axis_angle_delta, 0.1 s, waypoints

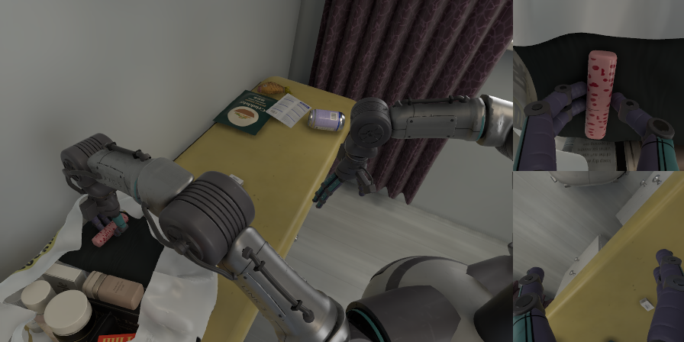R 274 33 190, 0 0 -100, 0 100 0, 83, tips 0 -50 96, 8 49 97, -8 49 97. L 351 455 132, 5 5 -100, -71 -70 -7, 17, tips 0 15 96, 8 -14 97, -8 -14 97. Camera -68 365 637, 68 -29 -68, -32 -94 9

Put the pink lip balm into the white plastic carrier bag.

right position: 0.0 0.0 0.1
left position: 0.0 0.0 0.0; gripper: 2.5; thumb: 0.0 0.5 0.0; index: 0.0 -0.5 0.0; middle: 0.0 -0.5 0.0
